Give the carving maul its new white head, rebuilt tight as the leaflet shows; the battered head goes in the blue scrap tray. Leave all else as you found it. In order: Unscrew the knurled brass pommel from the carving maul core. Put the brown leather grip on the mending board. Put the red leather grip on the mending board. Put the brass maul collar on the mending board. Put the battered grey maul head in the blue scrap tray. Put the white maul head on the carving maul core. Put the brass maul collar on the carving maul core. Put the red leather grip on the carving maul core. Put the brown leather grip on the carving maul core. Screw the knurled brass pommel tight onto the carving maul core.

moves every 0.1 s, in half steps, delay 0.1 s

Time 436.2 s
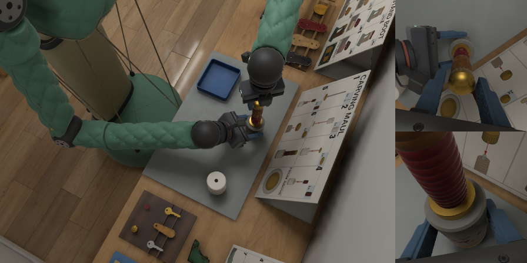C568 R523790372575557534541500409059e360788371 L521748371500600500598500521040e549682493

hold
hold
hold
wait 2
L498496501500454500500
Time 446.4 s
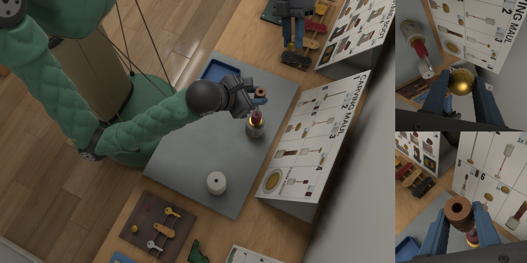C568 R523734373571563531540500408031e388781357 L544717399506571429556439444031e527722554

R486570558500508500500e454526561
R488592544501506497500e441524561
R492602533501504497500e438520551
R493604526500504500500e443514542
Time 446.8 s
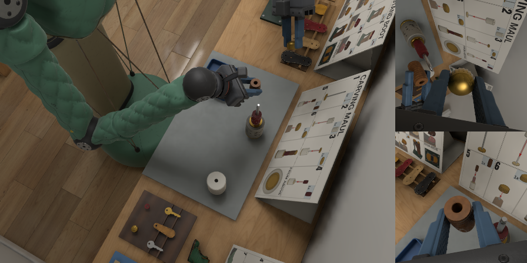C568 R521747385573563527535500406031e378786369 L544717399506571429556439444031e527722554

R493602526500504500500e449510541
R491602527500504500500e451508540
R492600524500504500500e457508535
R493588517e468506525
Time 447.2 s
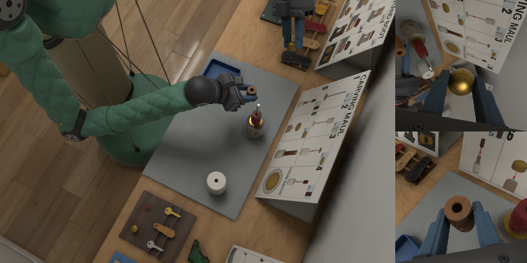C568 R520769391574563526533500405031e365789378 L544717399506571429556439444031e527722554

R494576510
R496552504
R497534499
R497514499
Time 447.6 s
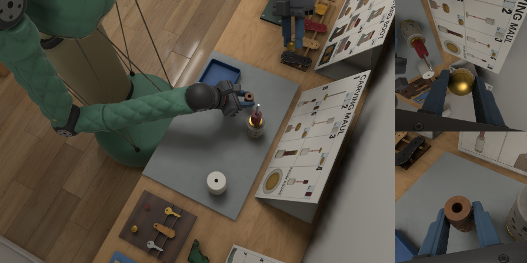C568 R519786394574563525532500405031e358790382 L544717399506571429556439444031e527722554

hold
hold
hold
hold
hold
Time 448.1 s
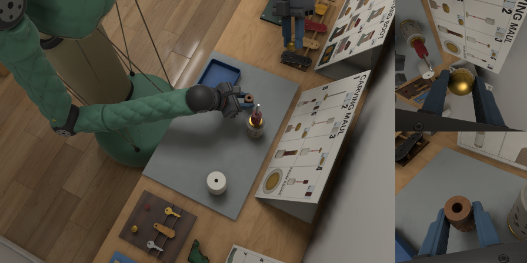C568 R519788394574563525532500405031e357790382 L544717399506571429556439444031e527722554

R498512496500502500500
R498526496
R497524499
R497516499
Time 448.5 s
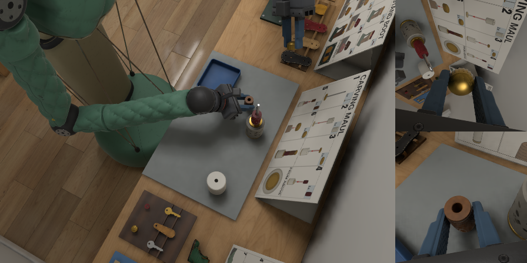C568 R519792394574563524531500405031e357790382 L544717399506571429556439444031e527722554

R497508499
hold
hold
R497498499500500500515
hold
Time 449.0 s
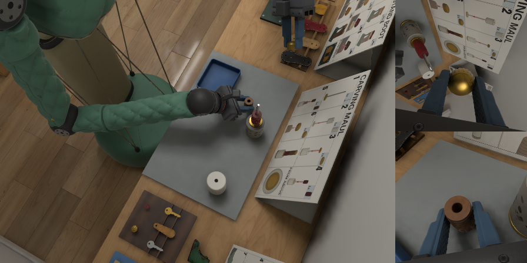C568 R519794394574563524531500405031e356790382 L544717399506571429556439444031e527722554

hold
hold
hold
hold
R484478495
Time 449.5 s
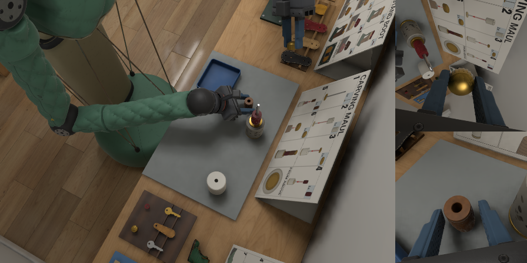C568 R519794394574563524531500405046e356790382 L544717399506571429556439444031e527722554

R470458488
R456440479
R449430469500498500506
R448430450500494500500e483488444
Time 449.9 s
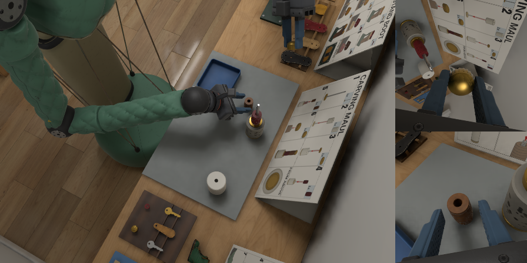C568 R514787391574563524531500405046e352789380 L544717399506571429556439444031e527722554

R459438431500492500508e493482428
R485440425501490502500e520480419
R510442430499490503500
R531450445498492501500
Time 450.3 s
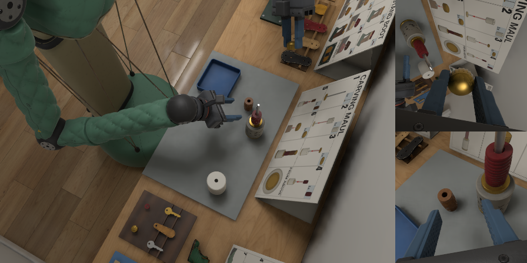C568 R506773379572563528536500407054e350786366 L544717399506571429556439444031e527722554

R538458459500494500500
R532468471500496500500
R520478481
R507488492500498500500
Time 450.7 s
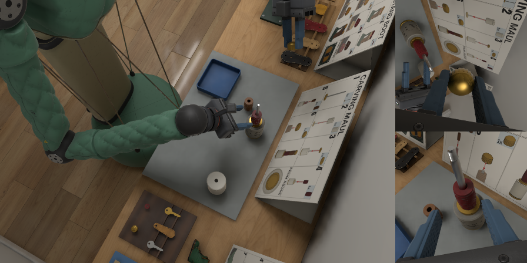C568 R514764369570564531540500408054e360783355 L544717399506571429556439444031e527722554

hold
hold
hold
hold
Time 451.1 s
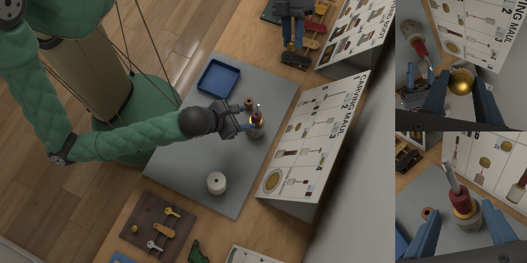C568 R515763368570564531541500409054e362782353 L544717399506571429556439444031e527722555

hold
R511510504
R523520511500500500497
R529526513
R527524514
